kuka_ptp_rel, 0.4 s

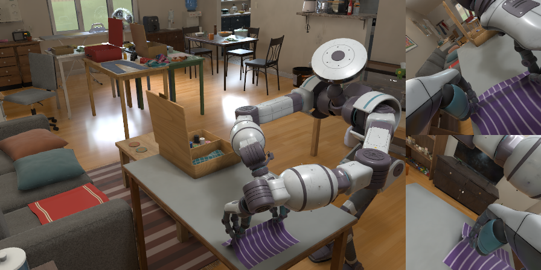R joints 123 -3 -84 64 106 -64 -40, 740 353 79, 0 1 -100, -21 98 0, 0, tips 22 55 150, 29 72 153, 6 69 152. L joints 125 43 -86 50 122 -80 -75, 923 381 80, 1 0 -100, -20 98 0, 0, tips 22 -53 151, 30 -69 154, 6 -67 152. Torso joints 263. Base. Camera 1440 1294 915, -36 -84 -40, -91 41 -3

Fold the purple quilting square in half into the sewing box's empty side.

R: PTP_REL {A1 -0.21, A2 -0.02, A3 -0.04, A4 -0.06, A5 -0.13, A6 0.09, A7 -0.11}
R: GRIP(0.5)
L: PTP_REL {A1 -0.30, A2 -0.04, A3 0.11, A4 -0.01, A5 -0.08, A6 0.19, A7 -0.11}
